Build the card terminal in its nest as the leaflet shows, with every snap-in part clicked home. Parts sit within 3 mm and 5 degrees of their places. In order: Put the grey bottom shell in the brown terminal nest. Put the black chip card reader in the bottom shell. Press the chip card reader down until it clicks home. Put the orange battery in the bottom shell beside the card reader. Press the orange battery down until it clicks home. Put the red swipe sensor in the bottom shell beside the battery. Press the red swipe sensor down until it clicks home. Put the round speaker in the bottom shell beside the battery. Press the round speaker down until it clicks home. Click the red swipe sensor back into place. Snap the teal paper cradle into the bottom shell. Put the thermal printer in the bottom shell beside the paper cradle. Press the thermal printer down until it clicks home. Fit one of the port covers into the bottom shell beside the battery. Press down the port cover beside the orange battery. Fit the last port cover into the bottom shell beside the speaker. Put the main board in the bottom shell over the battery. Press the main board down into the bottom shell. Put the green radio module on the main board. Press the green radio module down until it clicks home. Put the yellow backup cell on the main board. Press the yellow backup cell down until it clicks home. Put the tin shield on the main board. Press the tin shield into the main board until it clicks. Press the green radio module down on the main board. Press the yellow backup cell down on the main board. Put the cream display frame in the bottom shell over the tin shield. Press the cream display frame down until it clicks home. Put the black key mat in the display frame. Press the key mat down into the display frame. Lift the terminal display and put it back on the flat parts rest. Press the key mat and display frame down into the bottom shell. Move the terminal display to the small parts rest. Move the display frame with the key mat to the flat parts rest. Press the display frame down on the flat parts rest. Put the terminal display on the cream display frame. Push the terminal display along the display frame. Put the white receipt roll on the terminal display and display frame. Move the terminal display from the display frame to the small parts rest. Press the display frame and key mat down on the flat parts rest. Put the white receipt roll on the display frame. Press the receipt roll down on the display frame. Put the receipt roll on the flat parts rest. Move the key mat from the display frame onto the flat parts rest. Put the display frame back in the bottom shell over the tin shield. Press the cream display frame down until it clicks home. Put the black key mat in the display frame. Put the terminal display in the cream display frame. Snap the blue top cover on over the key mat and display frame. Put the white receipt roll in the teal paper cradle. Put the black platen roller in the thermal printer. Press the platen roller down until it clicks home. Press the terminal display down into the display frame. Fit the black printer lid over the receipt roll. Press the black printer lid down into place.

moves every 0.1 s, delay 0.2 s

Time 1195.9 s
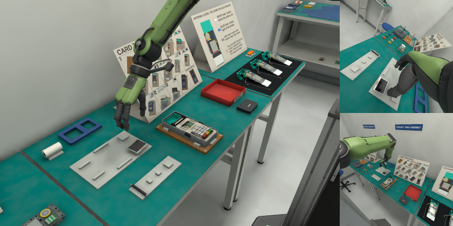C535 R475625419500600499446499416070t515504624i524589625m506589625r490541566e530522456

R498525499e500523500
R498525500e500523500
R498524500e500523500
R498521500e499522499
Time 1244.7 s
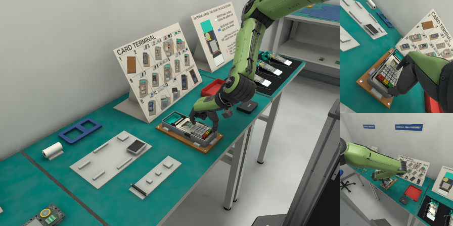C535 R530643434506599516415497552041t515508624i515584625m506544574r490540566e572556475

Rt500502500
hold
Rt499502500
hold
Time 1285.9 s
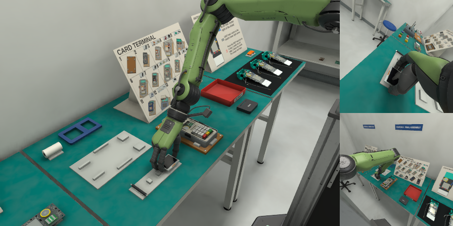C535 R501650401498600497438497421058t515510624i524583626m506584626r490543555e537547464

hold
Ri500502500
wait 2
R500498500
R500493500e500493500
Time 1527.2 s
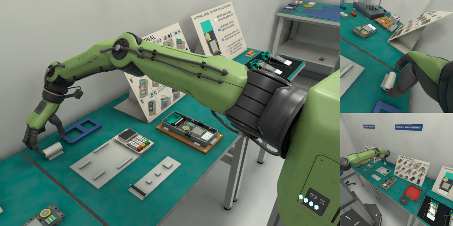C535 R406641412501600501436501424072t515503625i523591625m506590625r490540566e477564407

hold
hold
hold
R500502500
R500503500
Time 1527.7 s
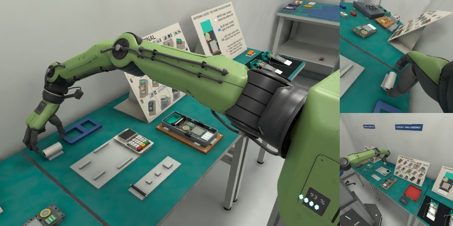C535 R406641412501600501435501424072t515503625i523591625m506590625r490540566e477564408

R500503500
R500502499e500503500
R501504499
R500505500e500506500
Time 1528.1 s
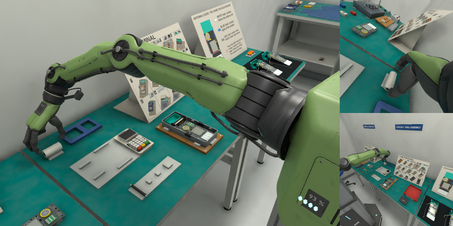C535 R406642412501600501435501424072t515503625i523591625m506590625r490540566e477565408

R500505500
R500505500e500506500
R500504500
R500505500e500506500
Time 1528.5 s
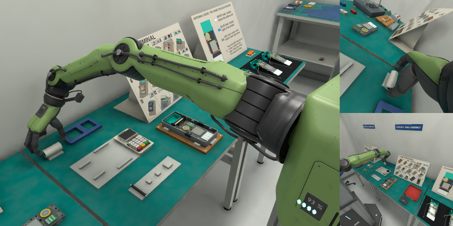C535 R406645412501600501435501424072t515503625i523591625m506590625r490540566e477567408

R500505500
R500505500e500506500
R500504500
R500504499e500505500
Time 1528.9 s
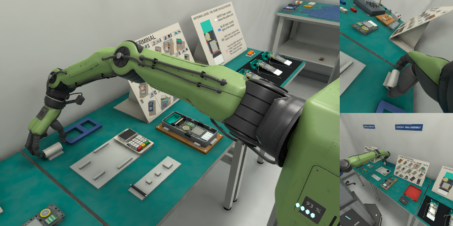C535 R406647412501600501435501424072t515503625i523591625m506590625r490540566e477569408

R500503499
R500503500
R500502500e500503500
hold
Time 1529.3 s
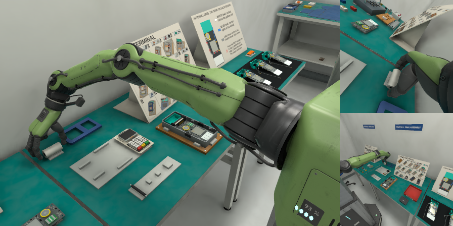C535 R406648412501600501435501424072t515503625i523591625m506590625r490540566e477571408

R500501500
hold
hold
hold
Rt500508500i500491500m500492500
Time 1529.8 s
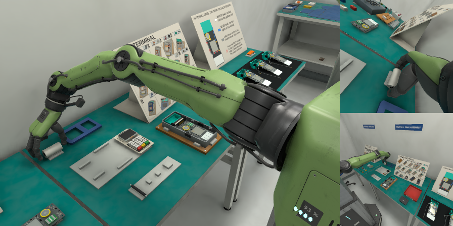C535 R406649412501600501435501424072t515503625i523591625m506590625r490540566e477572408

Rt500511500i500488500m500488500
Rt500511500i500489500m500489500
Rt500503500i500499500m500498500
Rt501513499i500496500m500495499r500500498
Rt502525496i499490499m500490497r500500497
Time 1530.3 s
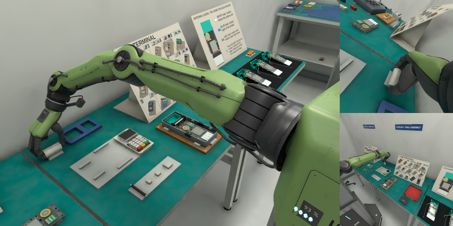C535 R406649412501600501435501424054t515511625i524580625m506580625r490540566e477572408

Rt502528494i499487498m500487496r500500497
Rt502529493i499484497m500484496r500500497
Ri499483497r500500497
Rt501529494r500500497
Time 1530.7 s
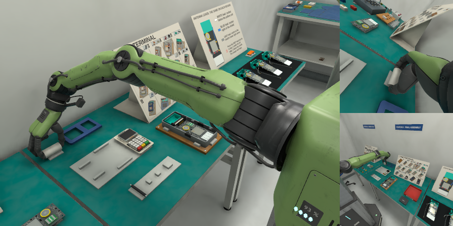C535 R406649412501600501435501424051t516514624i523580625m506580625r490540563e477572408

Rt501529494i499485498r500501497
Rt501527495i499486498m500486497r500501497
Rt501524496i499488499m500488498
Rt501522497i499489499m500489498r500501498
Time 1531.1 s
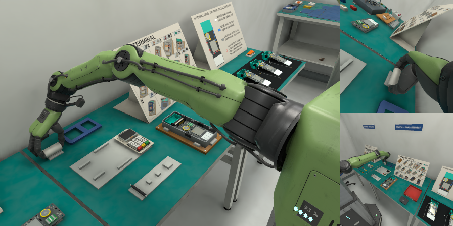C535 R406649412501600501435501424051t515513624i524579625m506580625r490540559e477572408

Rt501520497i499490499m499490498
Rt502519497i499491499r500501499
Rr500501499
R500500499t502521497i499489499m500489498
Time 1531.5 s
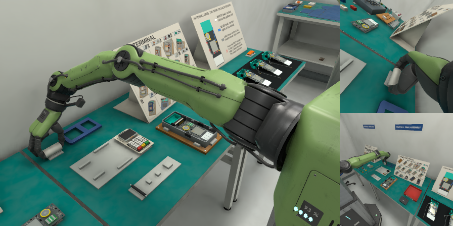C535 R406649412501600501435501424052t515513624i524579625m506580625r490542556e477572408

Rt501524496i499488498m500488497
Rt501526495i499487498m500487497
hold
hold
R500499500t502525495
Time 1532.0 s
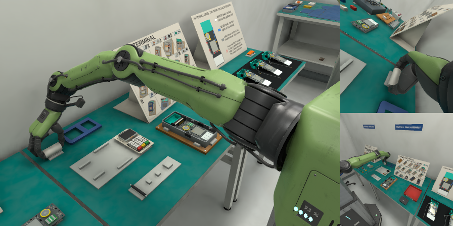C535 R406649412501600501435501424051t515513624i524579625m506580625r490543556e477572408

R500496500
R500491500e500492500
R500486499t502524496i499488498m500488497e501485501
R501481499e501480501
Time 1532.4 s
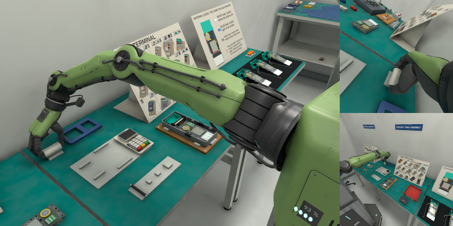C535 R406648412501600500436501424051t515513624i524579625m506580625r490543556e477571407

R501478500e500479500
R500474500t502522497i499489499m499489498e500478500
R500472500e499476499
R500471499e499476499
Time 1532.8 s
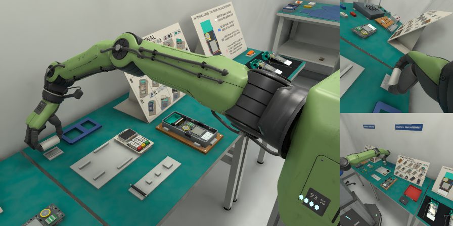C535 R406640412501600501435501424051t515513624i524579625m507579625r490543556e477564407

R501474499t501523496e500477500
R501475499e500477500
R502477499e500478501
R501476499e500477500
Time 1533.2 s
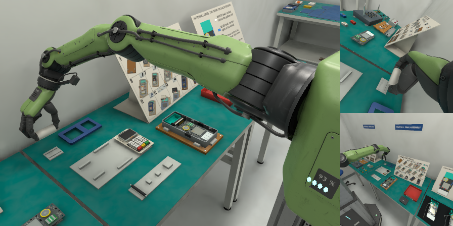C535 R406629412501600500436501423051t516513624i524579626m506579625r490543556e477554407

R501477499t502524496i499488498m500488497e500477500
R501476500e500477500
R501476500e500477500
R501476500e500477500
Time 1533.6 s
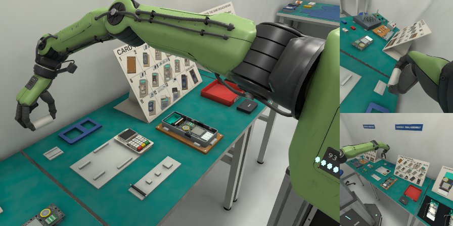C535 R406619412501600500436501423051t516513624i524579625m506579625r490543556e477544407

R501474499e500477500
R501474499e500477500
R501475499e500477500
R501476499t501525495e500477500
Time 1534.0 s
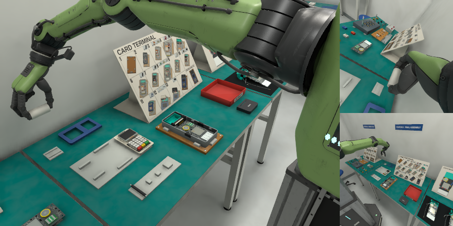C535 R406609412501600500436501423051t516513624i524579625m506579625r490543556e477534407

R501477499e500477501
R501475499e500477500
R501476500e500477500
R501475500e500477500
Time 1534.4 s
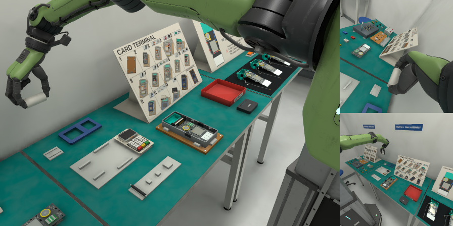C535 R406599412501600500436501423051t516513624i524579625m506579625r490543556e477524407

R501476499t501524496e500477500
R501476499e500477500
R501479499e501478501
R501484499t501522497i499489499m500489498e501480502
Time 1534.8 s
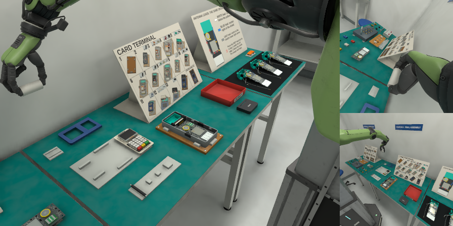C535 R406589412501600500436501423051t516513624i524579625m506579625r490543556e477514407

R501489500e501487501
R500493500
hold
hold
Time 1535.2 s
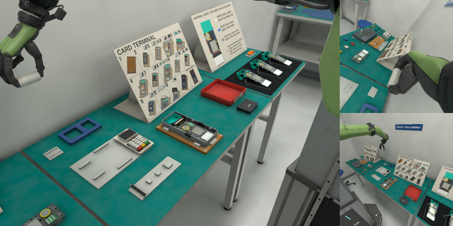C535 R406583412501600501435501424051t516513624i524579626m507579626r490543556e477506408

R500499500
hold
Rt501523496m499489497
R503503502
R508510505
R515520509
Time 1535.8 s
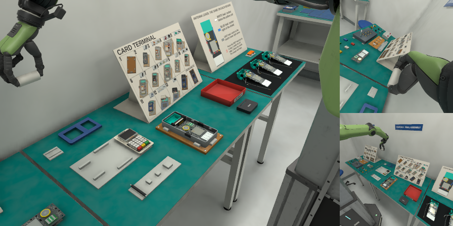C535 R406583412501600500436501424051t516513624i524579626m506579626r490543556e477506407

R523529513t501525496i499488498m500488497
R529534515500499500500
R532536515
R533536512500499500500
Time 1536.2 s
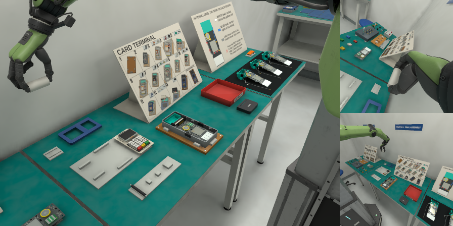C535 R411590416501600500436501424051t516513624i524579625m506579625r490543556e480509411

R534536509
R535535507
R535533507500499500500
R536533507
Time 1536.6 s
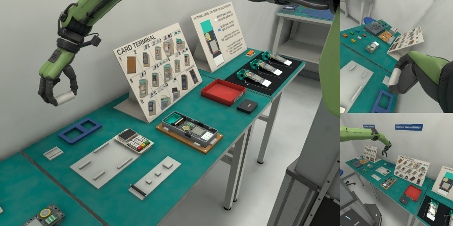C535 R425606421501600500437501423051t515513624i524579625m506579625r490543556e488516417

R536532506
R538532504
R539532502
R540531500
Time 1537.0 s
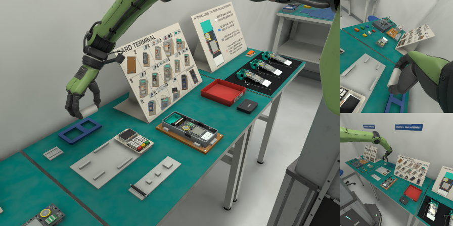C535 R440620424501600500437501422051t515513624i524579625m506579625r490543556e497522422

R540529499500499500500
R537526499
R529520498
R519512498
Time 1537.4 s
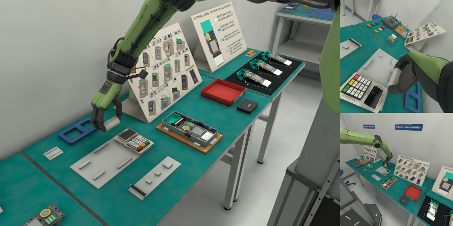C535 R456633425500600500437501422051t515513624i524579625m506579625r490543556e507528425

R509504499500500500500
hold
R500499499
hold
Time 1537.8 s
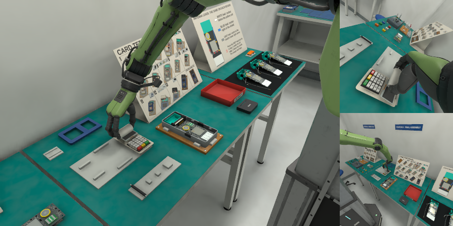C535 R465639425501600500438500422051t515513624i524579625m506579625r490543556e512532426

R500501500
R500506500e501506500
R500511499e500512500
R500512499e500512500
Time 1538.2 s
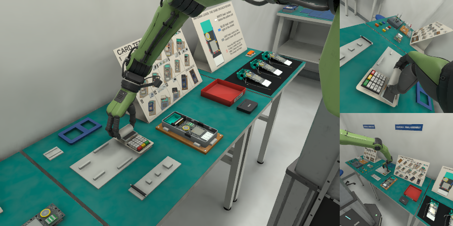C535 R465639425501600500438500422051t515513624i524579625m506579625r490543556e512532426

hold
hold
hold
hold
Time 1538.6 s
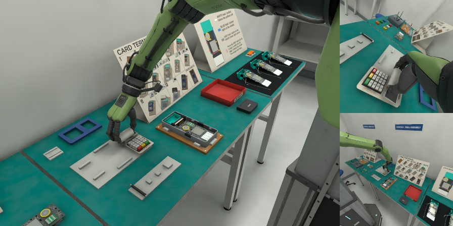C535 R465643425501600500438500422051t515513624i524579625m506579625r490543556e512536426

hold
hold
hold
R500501500
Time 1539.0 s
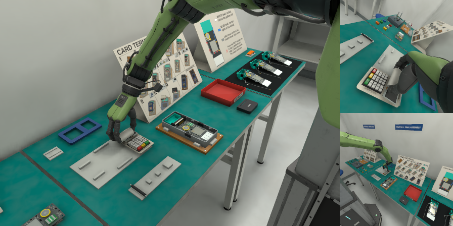C535 R465643425500600500438500422051t515513624i524579625m506579625r490543556e512535426

R500503500e500504500
R500504500
R500504500e500505500
R500504500
R500504500
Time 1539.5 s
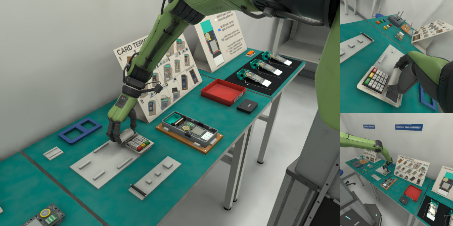C535 R465644425500600500438500422051t515513624i524579625m506579625r490543556e512537426

R500503500
R500499500e500499500
R500499500
hold
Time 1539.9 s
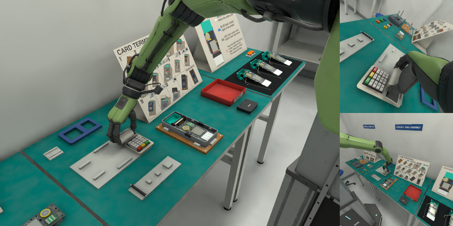C535 R465645425500600500438501422051t515513624i524579625m506579625r490543556e512538426

hold
hold
hold
hold
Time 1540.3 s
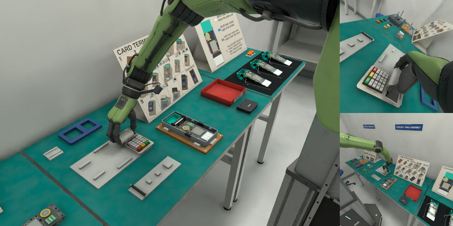C535 R465645425501600500438501422051t515512624i524579625m506579625r490543556e512537426

hold
hold
hold
hold
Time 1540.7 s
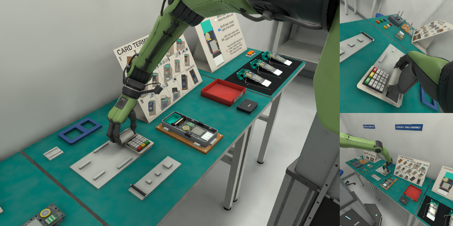C535 R465645425501600500438500422051t515512624i524579625m506579625r490543556e512537426

hold
R500499500
R500497500e500497500
R500495500
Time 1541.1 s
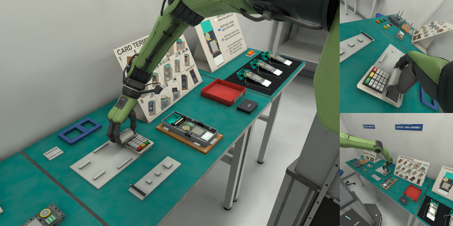C535 R465645425501600500438500422051t515512624i524579625m506579625r490543556e512537426

hold
R501499499
hold
hold
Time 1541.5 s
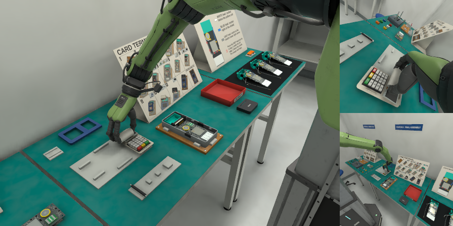C535 R465643425500600500438500422051t515512624i524579625m506579625r490543556e512536426

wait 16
R500503500e500503500
R500509500e500509500
R500514500e500514500
R500513500e500513500
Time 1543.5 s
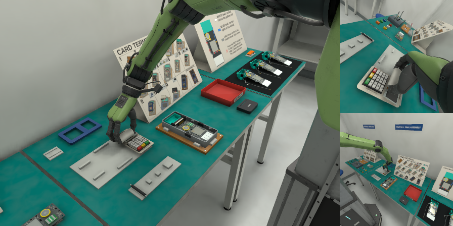C535 R465644425501600500438500422051t515512624i524579625m506579625r490543556e512537426

Rt503526495
R501507500t501526496
Rt501524496m500491498
Rt501520497i499494499m500494499
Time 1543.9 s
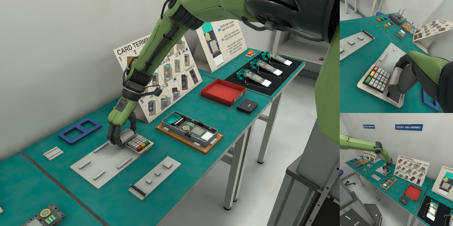C535 R465647425501600502438502422049t515513624i524577625m506577625r490543556e511540426

Rt500515499i499497500m500497500
Rt501514498i500498500m500496500
Rt501512499i500499500m500498500
Rt500509499i501499500m500499500
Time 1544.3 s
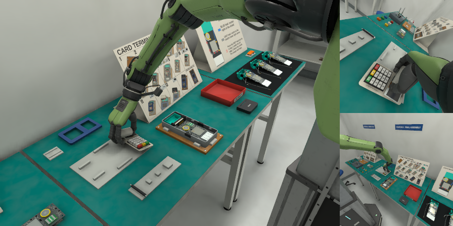C535 R465647426502600502438503422038t515517624i523570624m506571624r490543556e511540427

R499505498t500508500i501501501r500500501
Rt500507500i500502501m500501501r500499502
Rt500506500r500499503
Rt500504500i500505500m500504501r500499504
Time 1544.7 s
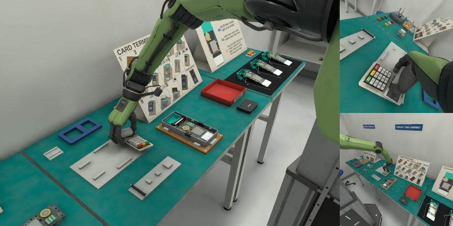C535 R465647425502600502438503422039t515516624i524570625m506570624r490543556e511540427

Rt500504500m500505500r500499504
R500502499t500503500i500504500r500499503
R500499499t500502500i500503500m500503500r500499505
R498502501500500500500t500503500r500499505e500500500
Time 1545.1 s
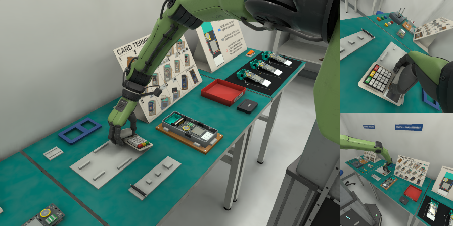C535 R465647425502600502438503422045t515514624i523574625m506574625r490541560e511540426

R499502501
hold
Rt499504500
hold
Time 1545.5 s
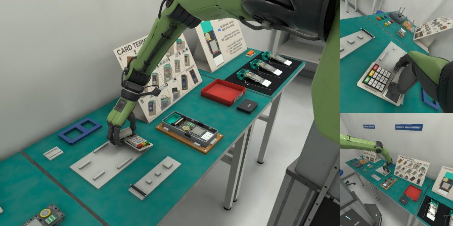C535 R465647425503600503438504422048t516514624i524577625m506577625r490540566e511539426

Rt499505500
hold
hold
Rt498505500
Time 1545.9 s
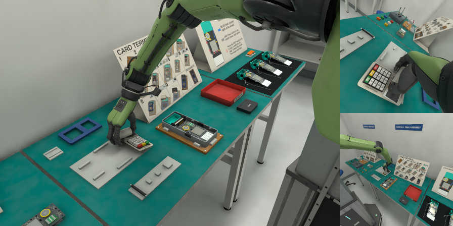C535 R465647425502600503438504422047t516515624i524577625m506577625r490540566e511539427

hold
Rt498506500
hold
Rt498506500
hold
